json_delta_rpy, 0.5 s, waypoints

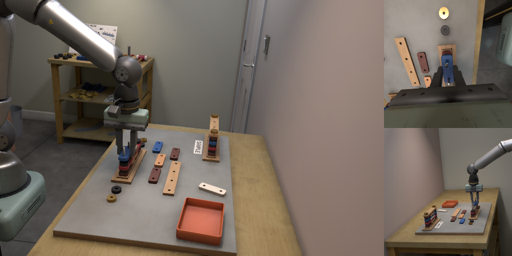R 33 -386 94, 0 0 -100, 2 100 0, 25. Base. Camera -752 -579 501, 93 2 -38, 5 -99 8

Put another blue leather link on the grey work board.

{"arm": {"position": {"x": -0.5, "y": -0.6, "z": 42.9}, "rotation": {"roll": -0.1, "pitch": 0.0, "yaw": 0.0}, "grip": 0.21}, "base": {"forward": 0.1, "left": 0.0, "turn_left": 0.0}}
